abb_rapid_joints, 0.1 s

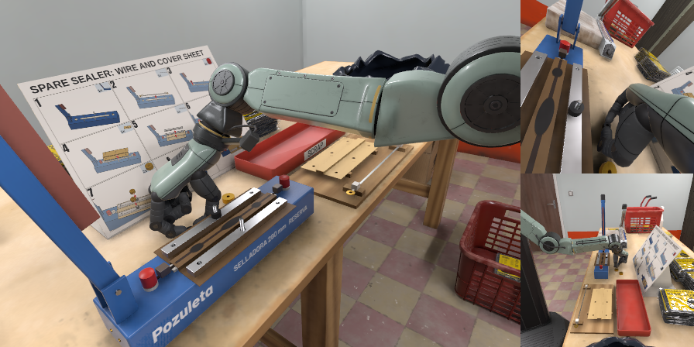R joints -75 37 57 31 -73 -52, 147 678 1, -6 -4 -100, -55 83 0, 3, tips 22 40 128, 25 69 131, 8 54 76, -13 51 68. Torso joints 632. Base. Camera -239 406 352, 83 28 -48, 27 -96 -9
MoveAbsJ [-74.5,37.0,56.7,31.0,-72.7,-51.5], vmax, fine, tool0;
g_MoveTo 2.5;
Set_thumb [22.4,39.6,128.2];
Set_index [24.7,68.7,130.5];
Set_middle [7.8,53.8,76.1];
Set_ring [-13.3,50.8,67.6];
Set_torso [631.9];
Set_base [0.0,0.0,0.0];

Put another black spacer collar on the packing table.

MoveAbsJ [-74.6,37.0,55.8,31.1,-71.7,-52.0], vmax, fine, tool0;
g_MoveTo 0.0;
Set_thumb [22.3,43.0,126.7];
Set_index [25.1,64.9,128.7];
Set_middle [7.8,53.3,76.4];
Set_ring [-13.3,50.6,68.0];
Set_base [0.1,0.0,0.0];
